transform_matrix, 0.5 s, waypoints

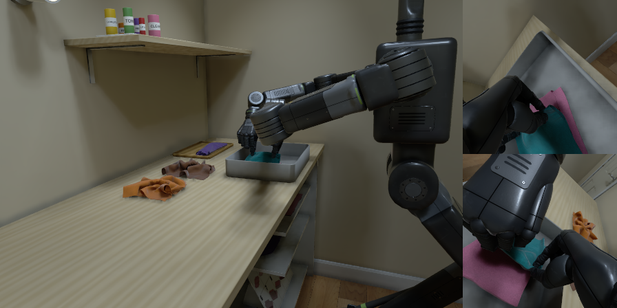R 524 -208 869, -1 0 -100, -1 100 0, 0, tips 15 34 125, 17 48 125, 7 45 63, -10 43 56, -22 42 51. L 428 -209 868, 21 0 -98, -1 100 0, 0, tips 14 -37 124, 17 -52 126, 7 -45 63, -10 -43 56, -22 -42 51. Base. Camera 77 1053 1191, 38 -89 -24, -92 -39 -2
right matrix: -1.000 -0.005 -0.014 0.524 -0.005 1.000 0.002 -0.208 0.014 0.002 -1.000 0.869; gripper: 0.000; thumb: 0.015 0.034 0.125; index: 0.017 0.048 0.125; middle: 0.007 0.045 0.063; ring: -0.010 0.043 0.056; little: -0.022 0.042 0.051
left matrix: -0.979 -0.011 0.206 0.428 -0.012 1.000 0.000 -0.209 -0.206 -0.002 -0.979 0.868; gripper: 0.000; thumb: 0.014 -0.037 0.124; index: 0.017 -0.052 0.126; middle: 0.007 -0.045 0.063; ring: -0.010 -0.043 0.056; little: -0.022 -0.042 0.051
base: 0.000 0.000 0.000

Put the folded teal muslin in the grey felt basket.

right matrix: -1.000 -0.006 -0.014 0.524 -0.006 1.000 -0.001 -0.237 0.014 -0.001 -1.000 0.841; thumb: 0.018 0.064 0.112; index: 0.022 0.020 0.109; ring: -0.011 0.042 0.056; little: -0.021 0.042 0.051
left matrix: -0.978 -0.012 0.207 0.429 -0.013 1.000 -0.003 -0.240 -0.207 -0.006 -0.978 0.841; thumb: 0.018 -0.065 0.112; index: 0.022 -0.022 0.110; ring: -0.011 -0.042 0.056; little: -0.021 -0.042 0.051
